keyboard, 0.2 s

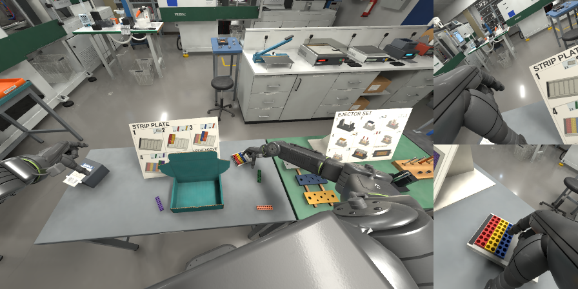R 172 675 448, -29 93 -21, -40 8 91, 60, tips 13 -11 103, 12 87 104, 5 37 62, -8 33 56, -18 33 50. L -404 369 253, 11 93 35, 38 29 -88, 59, tips 13 10 103, 13 -86 105, 5 -36 62, -9 -34 56, -18 -33 50. Base. Head -19 50. Camera 724, 0 77 64, 100 0 0

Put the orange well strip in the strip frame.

R> s1 L> s1 x1
